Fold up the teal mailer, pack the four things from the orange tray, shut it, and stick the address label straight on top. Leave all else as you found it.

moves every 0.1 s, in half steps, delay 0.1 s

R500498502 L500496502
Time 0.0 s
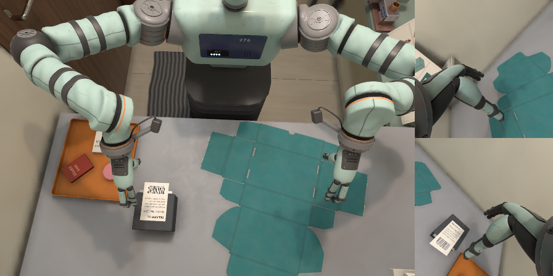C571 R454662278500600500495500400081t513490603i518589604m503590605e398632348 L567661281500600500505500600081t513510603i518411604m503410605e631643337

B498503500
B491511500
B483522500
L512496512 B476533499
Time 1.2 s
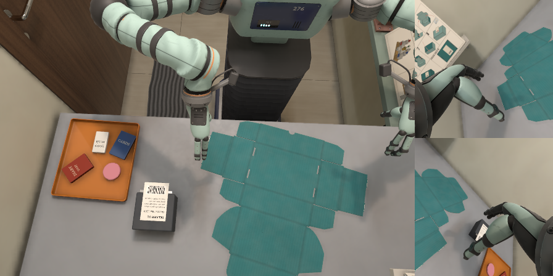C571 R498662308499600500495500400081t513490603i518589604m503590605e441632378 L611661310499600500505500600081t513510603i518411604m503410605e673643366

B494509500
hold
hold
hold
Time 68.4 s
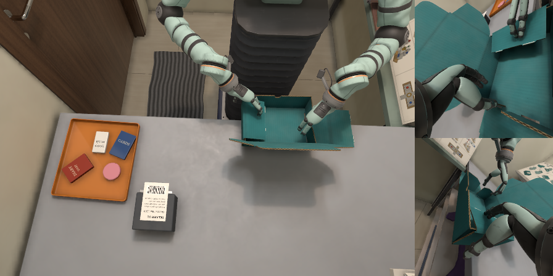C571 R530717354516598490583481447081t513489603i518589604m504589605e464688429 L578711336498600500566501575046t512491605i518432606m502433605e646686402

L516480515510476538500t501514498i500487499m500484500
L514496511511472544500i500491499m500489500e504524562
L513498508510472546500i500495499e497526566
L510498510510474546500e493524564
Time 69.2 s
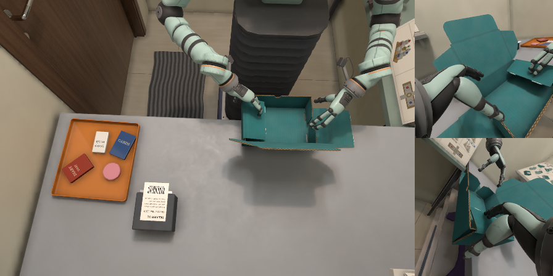C571 R530717354516598490583481447081t513489603i518589604m503590605e464688429 L583704342437577502525518595081t513511603i518411604m503410605e648694428

L504506503512492551500e491506531
L504508499510494550500
Rm500499500 L502508498509494552500
L502510500511494553500
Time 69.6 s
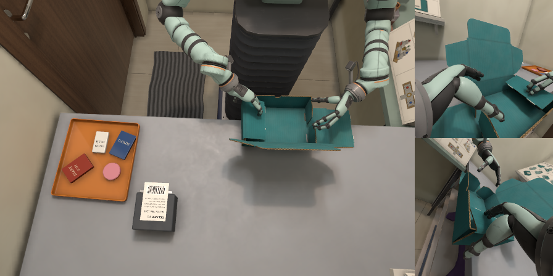C571 R530717354516598490583481447081t513489603i518589604m503590605e464688429 L583705342412547502511517598081t513511603i518411604m503410605e645695433

L502508498512494551500
L500506500510496548500
L498506502509496544500
L500504500505496529500e477504502
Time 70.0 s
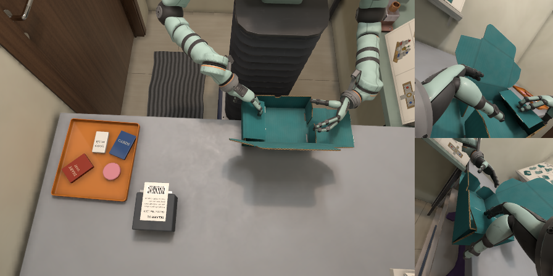C571 R530717354516598490583481447081t513489603i518589604m503590605e464688429 L583706341401515501503512599081t513511603i518411604m503410605e639697435

L500500500504498515500
hold
hold
Rm500498500
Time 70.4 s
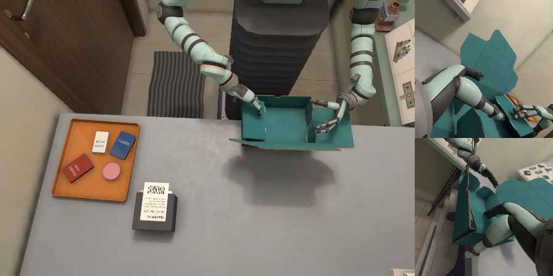C571 R530717354516598490583481447081t513489603i518589604m503590605e464688429 L583706341400500500500509600081t513511603i518411604m503410605e636697435

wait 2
L502496502
hold
Rm500498501
L500498502
hold
L496504501
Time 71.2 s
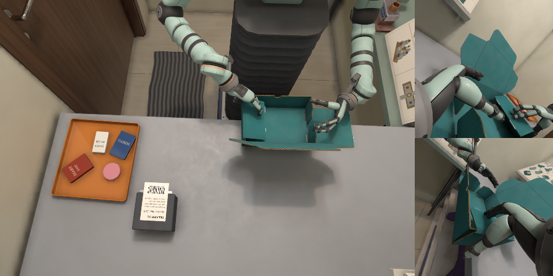C571 R530717354516598490583481447081t513489603i518589604m503590605e464688429 L583706341400500500500509600081t513511603i518411604m503410605e636697435

L488518498500502500500e496502489
L486526498498502502500e499500484
L492526499496502501500e498500486
L500522500
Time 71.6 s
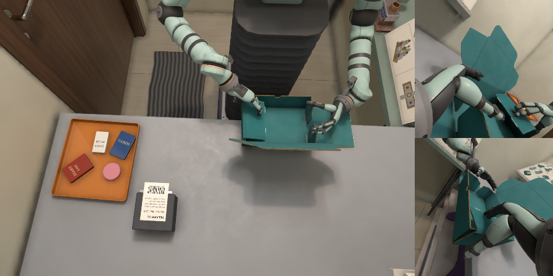C571 R530717354516598490583481447081t513489603i518589604m503590605e464688429 L581711341400500501501510600081t513511603i518411604m503410605e635698433

L506516501496500499500
L506512503
Lt495501499
L502506502t492503499
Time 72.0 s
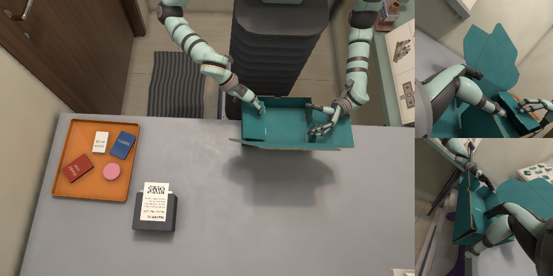C571 R530717354516598489583481447081t513489603i518589604m503590605e464688429 L581713341400500501501513599081t519508604i518411604m506410605e634698432

Lt491504498m497501500
Lt489506498m496501500
Lt488506497
Rm501499500 Lt487506497
